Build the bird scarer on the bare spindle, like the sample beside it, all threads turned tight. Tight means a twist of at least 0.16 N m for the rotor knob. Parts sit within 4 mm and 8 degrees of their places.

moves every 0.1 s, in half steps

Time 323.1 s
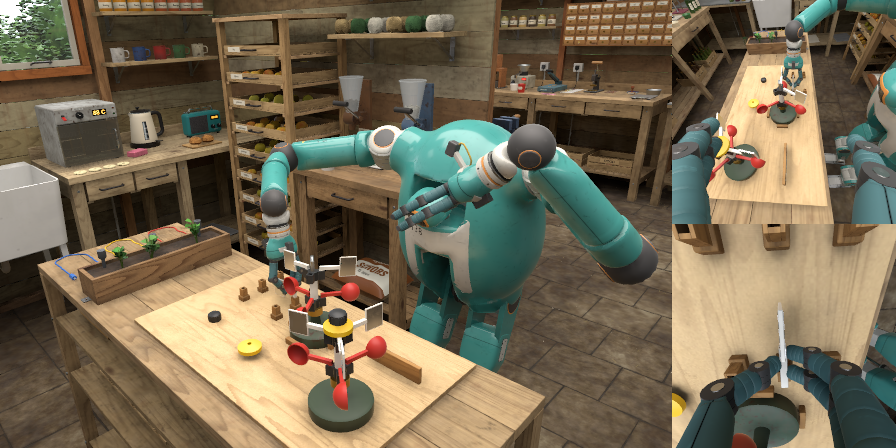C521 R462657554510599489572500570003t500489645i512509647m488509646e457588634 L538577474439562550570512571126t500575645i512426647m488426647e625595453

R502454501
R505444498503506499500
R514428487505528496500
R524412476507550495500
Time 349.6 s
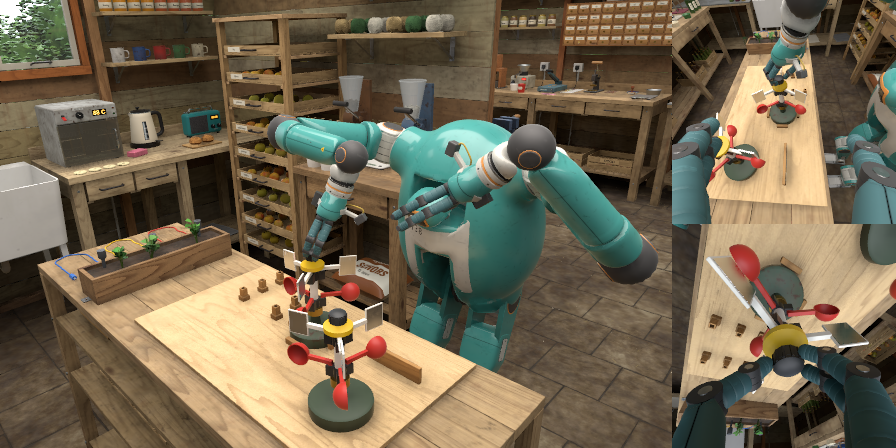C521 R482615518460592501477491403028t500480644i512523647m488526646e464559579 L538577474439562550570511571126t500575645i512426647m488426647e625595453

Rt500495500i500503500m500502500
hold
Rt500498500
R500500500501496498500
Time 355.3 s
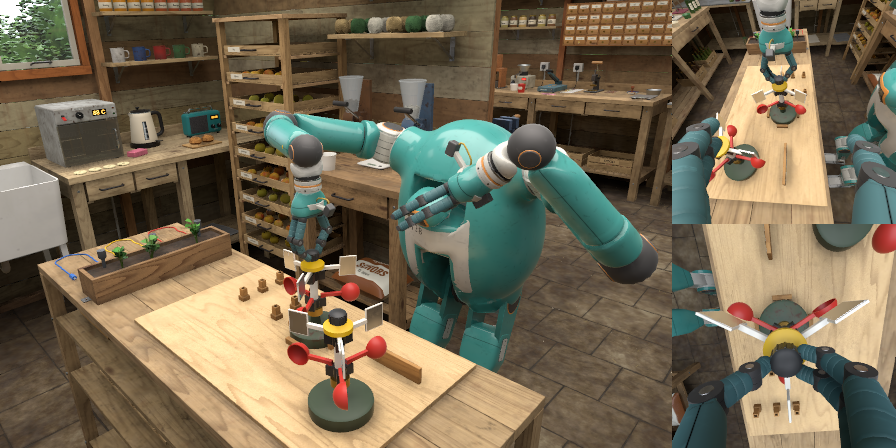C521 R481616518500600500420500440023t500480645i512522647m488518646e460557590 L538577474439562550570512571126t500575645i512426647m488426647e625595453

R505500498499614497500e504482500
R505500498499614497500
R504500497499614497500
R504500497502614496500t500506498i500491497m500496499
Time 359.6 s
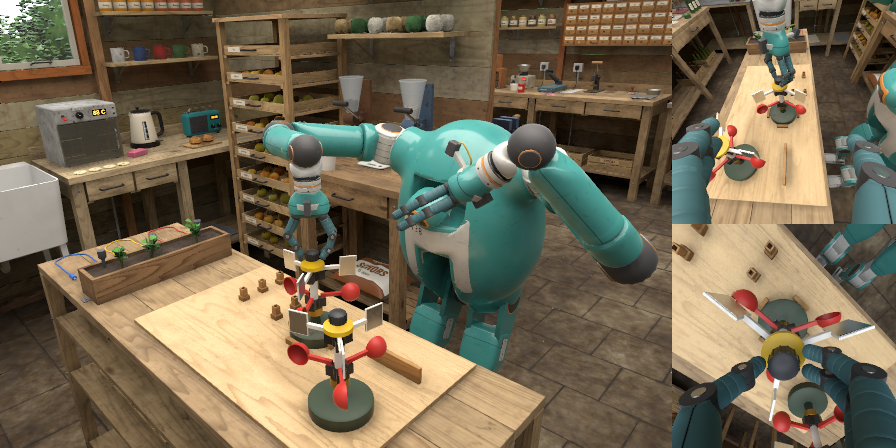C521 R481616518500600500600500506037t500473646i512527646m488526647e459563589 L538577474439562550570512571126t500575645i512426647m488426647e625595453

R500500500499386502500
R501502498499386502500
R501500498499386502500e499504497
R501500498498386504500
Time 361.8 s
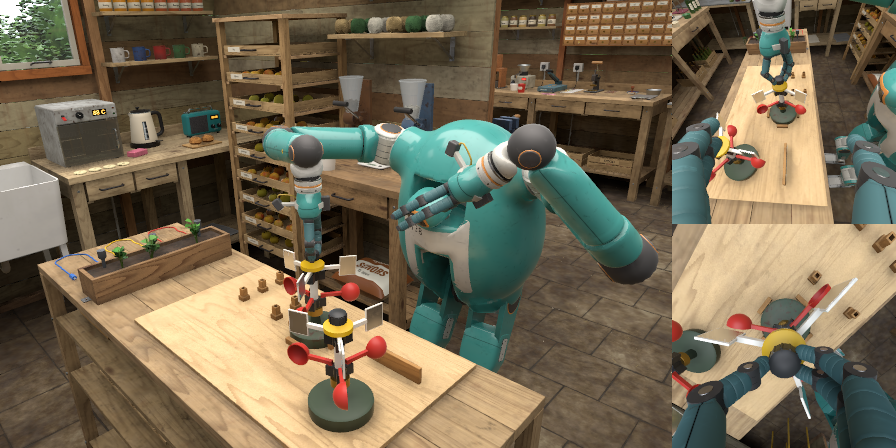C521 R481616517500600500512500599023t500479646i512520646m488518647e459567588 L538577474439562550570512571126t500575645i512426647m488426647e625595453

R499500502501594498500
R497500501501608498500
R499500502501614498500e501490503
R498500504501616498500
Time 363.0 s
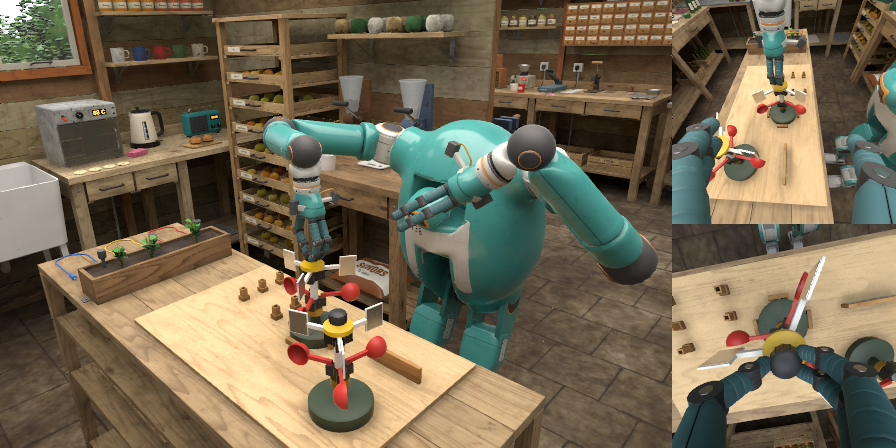C521 R480616518500600500551500414023t500480645i512520646m488519647e460561589 L538577474439562550570511571126t500575645i512426647m488426647e625595453

R503498504501616498500t500512496m500489496
R503500504499614497500e503486504
R504500502499614497500
R504500502501614498500
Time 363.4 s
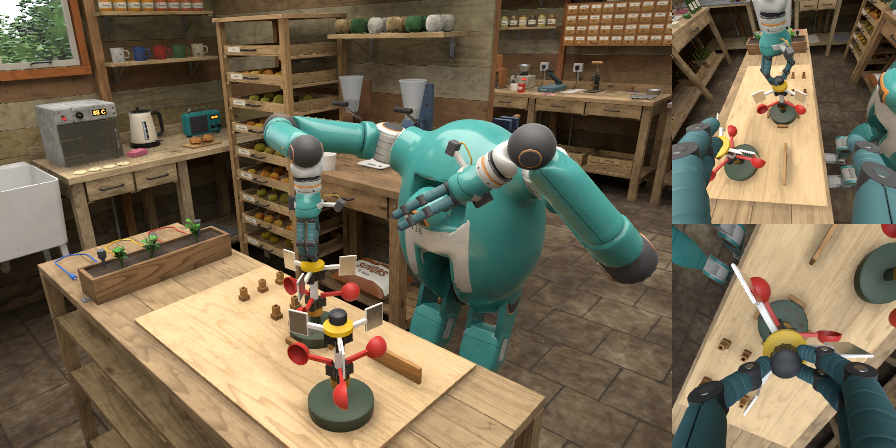C521 R481616518499600500470500405023t500480645i512520647m488519647e460559590 L538577474439562550570512571126t500575645i512426647m488426647e625595453

R504500500502616496500
R503500499500616496500e503484499
R503500499499616497500
R503500499501616498500
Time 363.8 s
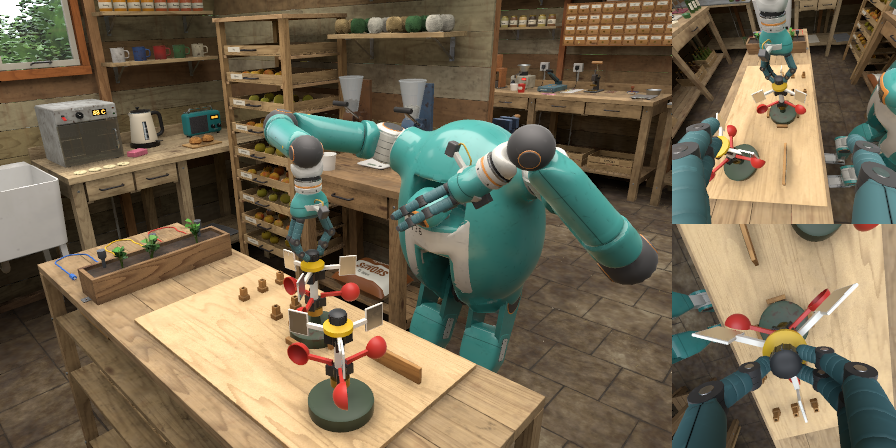C521 R481616518500600500409500459023t500480645i512520646m488519647e461556589 L538577474439562550570511571126t500575645i512426647m488426647e625595453

R503500499501616498500
R503500499501616498500e504486500
R501500498499616497500
R501500498499612497500
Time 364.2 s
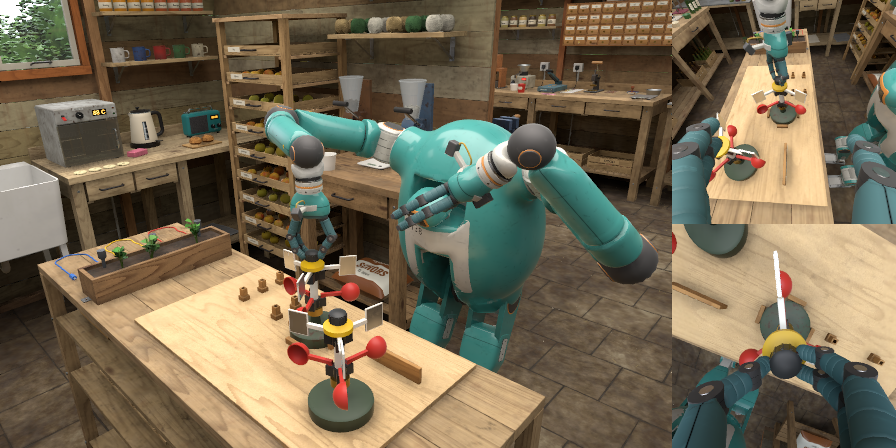C521 R481616518500600500409500542023t500480645i512520646m488518647e461554589 L538577474439562550570512571126t500575645i512426647m488426647e625595453

R500500500501604498500e504486500
R500500500501588498500
R500500500501552498500
hold
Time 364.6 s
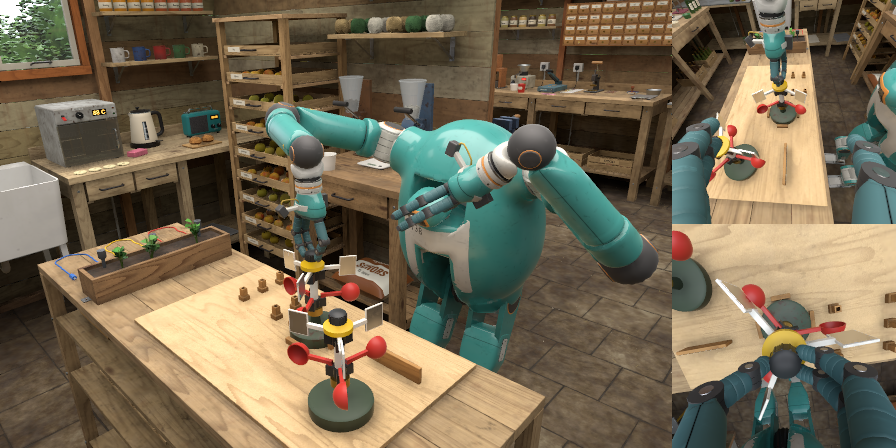C521 R481616518500600501441500581023t500479645i512520646m488518647e462552589 L538577474439562550570512571126t500575645i512426647m488426647e625595453

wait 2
Rt500506498i500495498m500495498
Rt500499500i500499500m500499500
Rt500498500i500502500m500502500
Rt500498500i500503500m500503500
Rt500497500i500504500m500504500
Rt500495500i500506500m500507500
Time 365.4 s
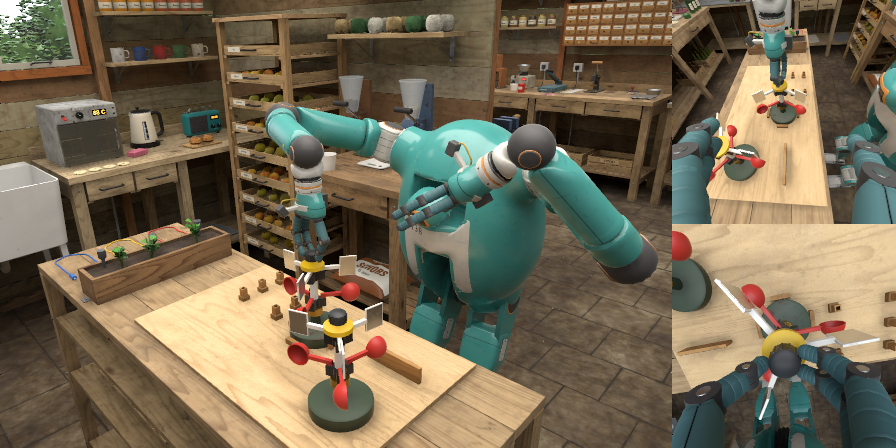C521 R481616518500600501441500581029t500476646i512523646m488521647e462552589 L538577474439562550570512571126t500575645i512426647m488426647e625595453

Rt500496500i500504500
Rm500504500
hold
hold
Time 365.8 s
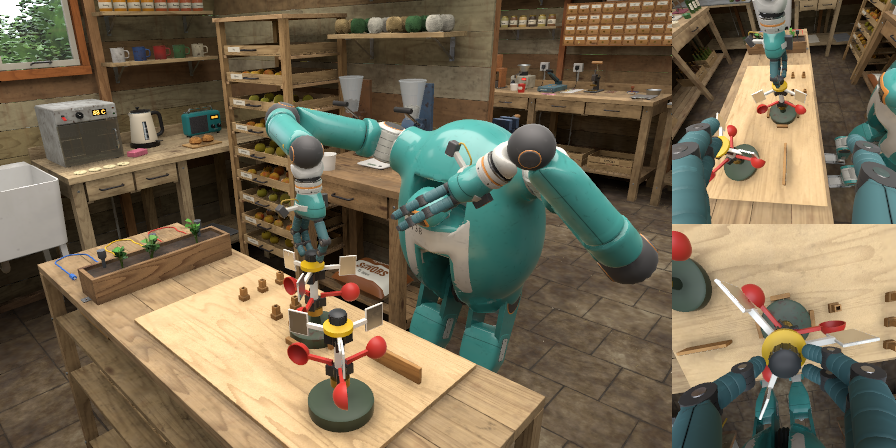C521 R481616518500600501441500581037t500472646i512526646m488526647e462552589 L538577474439562550570512571126t500575645i512426647m488426647e625595453

R500498500499482502500
R500498500499448502500
R500500500499416502500
R500502500499398502500e497510501
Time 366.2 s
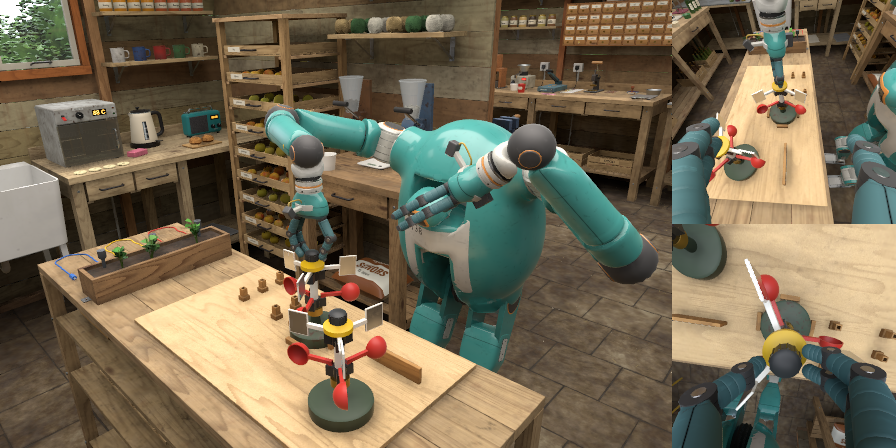C521 R481616518500600500412500548037t500472646i512526646m488526647e462553589 L538577474439562550570512571126t500575645i512426647m488426647e625595453

R499500502499388502500
R501498503499386502500
R499502502499386502500
R500500500499386502500e497508501
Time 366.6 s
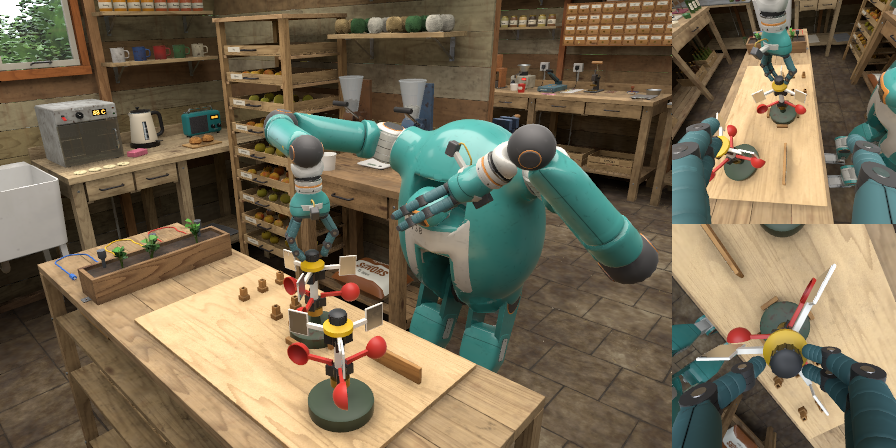C521 R481616518500600500406500467037t500472646i512526646m488526647e461556590 L538577474439562550570511571126t500575645i512426647m488426647e625595453

R500500500501386503500
R500498500498384504500
R499500502499386502500
R496500503499384502500e497508501
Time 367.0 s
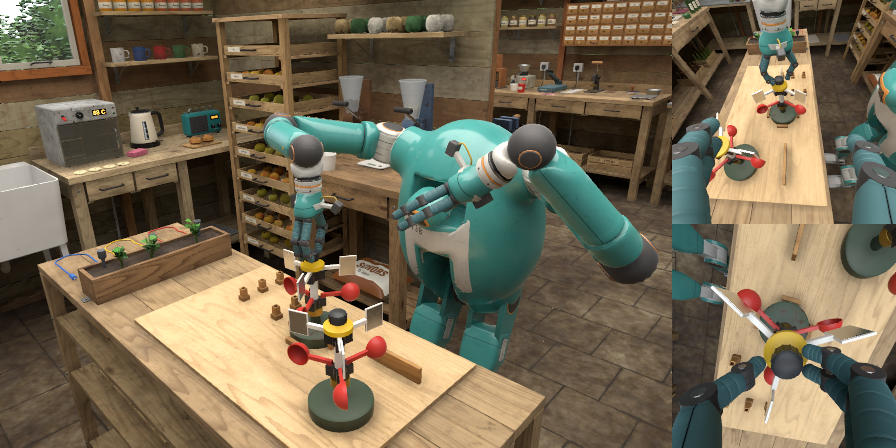C521 R481616518500600500462500407037t500472646i512526646m488526647e460559590 L538577474439562550570512571126t500575645i512426647m488426647e625595453

R497500501499386502500
R498500499499384502500
R500500500498384504500
R500502500498386504500e499506497
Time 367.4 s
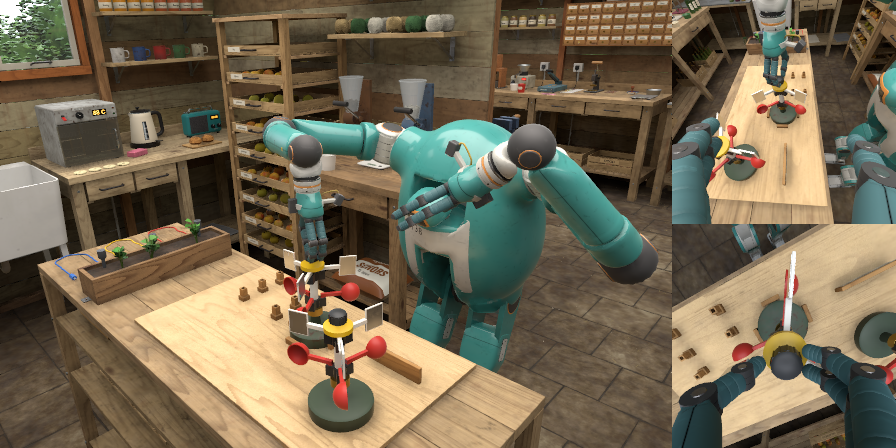C521 R481616518500600499545499411037t500472646i512526646m488526647e459561590 L538577474439562550570512571126t500575645i512426647m488426647e625595453

R498500499501386503500
R498500499501386503500
R501500498499384502500
R501500498499386502500e499506497
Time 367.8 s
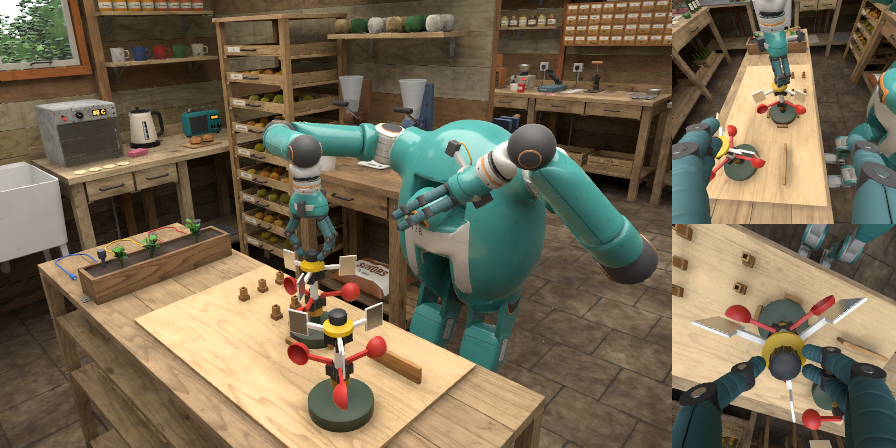C521 R481616518501600500597500475037t500472646i512526646m488526647e459563589 L538577474439562550570512571126t500575645i512426647m488426647e625595453

R498500499499384502500
R498500499498386504500
R501500498498386504500
R503500499499386502500e502504496
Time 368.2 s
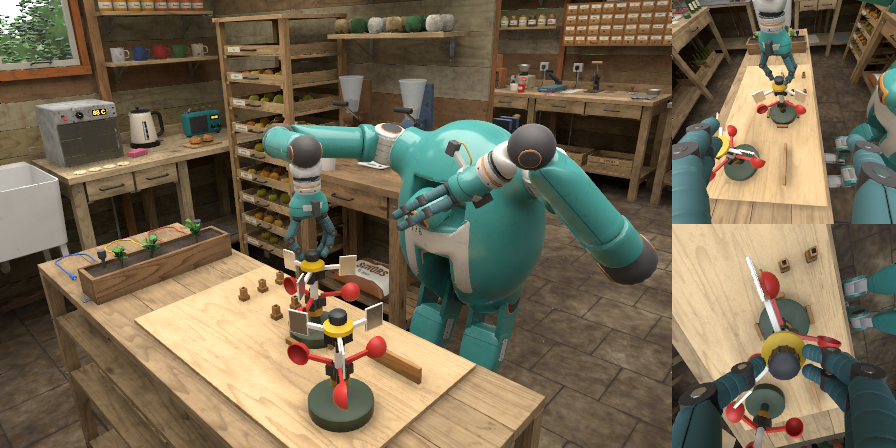C521 R481616518500600500583500556037t500472646i512526646m488526647e459565588 L538577474439562550570512571126t500575645i512426647m488426647e625595453

R501500498499386502500
R501500498499386502500
R502502501501390503500
R502500501498402504500e500502500
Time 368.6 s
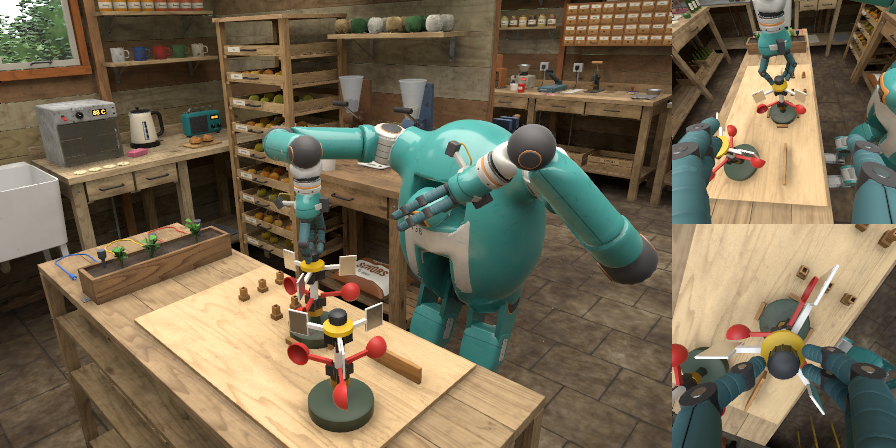C521 R481616518500600501516499599037t500472646i512526646m488526647e459567588 L538577474439562550570511571126t500575645i512426647m488426647e625595453

R500500500499428502500
R500500500500468500500
R500502500500492500500
R500500500
hold
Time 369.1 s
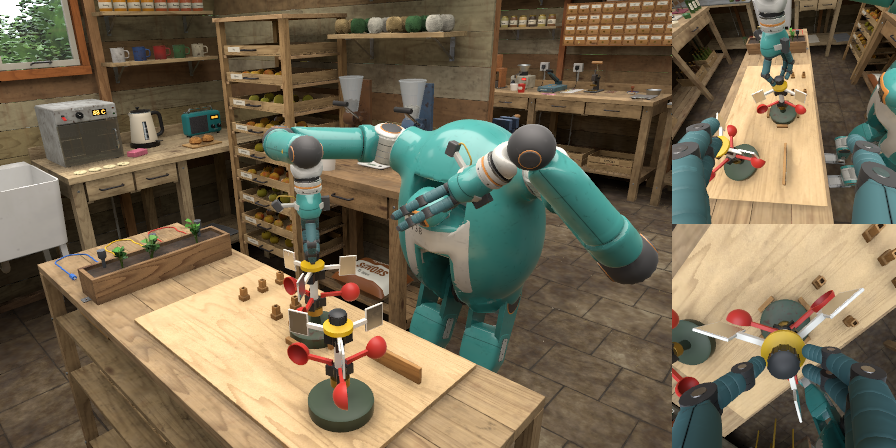C521 R481616518500600500494500600037t500472646i512526646m488526647e459567588 L538577474439562550570511571126t500575645i512426647m488426647e625595453

Rt500509500i500492500m500491500
Rt500513500i500488500m500488500
Rm500488500
Rt500501498i500501499m500501499
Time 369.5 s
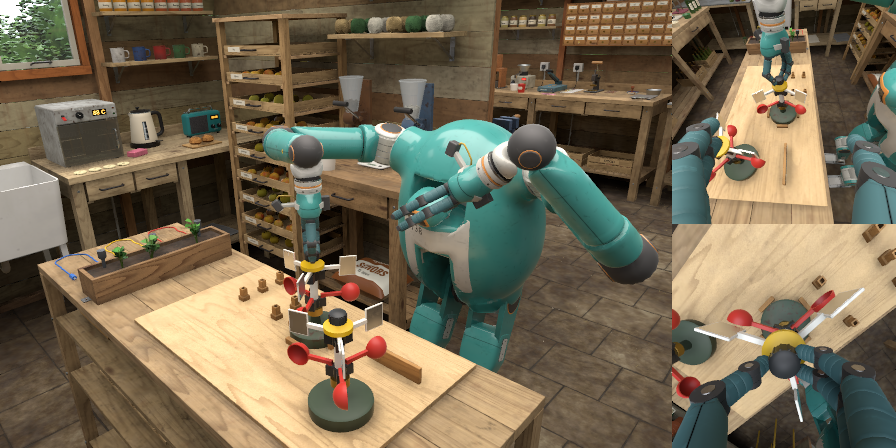C521 R481616517500600500494500600024t500478647i512520647m488519648e459567588 L538577474439562550570512571126t500575645i512426647m488426647e625595453

Rt500505496i500500498m500499498
Rt500510495i500496497m500496497
R500500500500518500500t500511496i500495498m500494498
R499498502501552498500t500512496i500493498m500493498
